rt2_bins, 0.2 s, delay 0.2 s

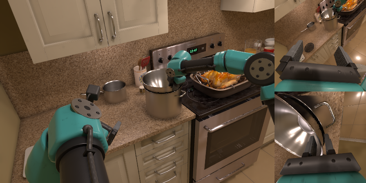R 738 -253 1147, 37 -3 -93, -93 8 -37, 26. L 396 274 1380, 75 -59 -31, -66 -57 -50, 94. Camera -21 356 1680, 78 -39 -49, -50 -86 -11

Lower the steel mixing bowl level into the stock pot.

0 123 128 137 128 128 128 106 128 128 128 128 128 128 0
